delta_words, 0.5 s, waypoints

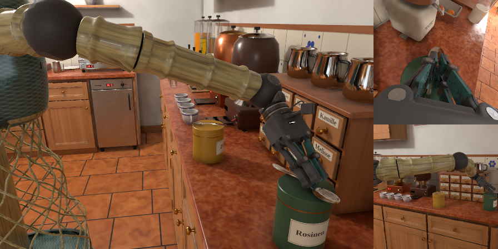R 262 310 520, 31 63 -71, -92 1 -40, 7. Camera 495, 0 35 94, 100 1 0

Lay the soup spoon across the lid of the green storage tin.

R right 0 open 33
